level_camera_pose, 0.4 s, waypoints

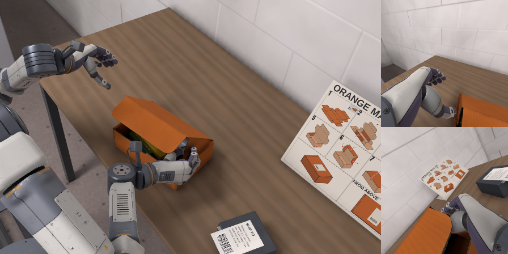R 53 841 697, 37 24 90, 93 -1 -38, 0, tips 17 42 123, 22 55 125, 4 55 125, -13 53 122, -27 58 108. L -183 725 873, 64 77 9, -5 16 -99, 75, tips 15 -1 124, 21 -92 126, 4 -91 125, -12 -92 121, -27 -90 109. Base. Camera 1798, 5 73 68, 100 -7 0
R513710424537524590593499462000t500500500i500500500m500500500r500500500l500500500 L454681468564577509495516401075t500500500i500500500m500500500r500500500l500500500 B500500500

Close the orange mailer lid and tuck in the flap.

R513712425534526590594501465000t505538476i497478489m501489495r502493496 L472685455527596493457505410076t500501500i500500499l499497499
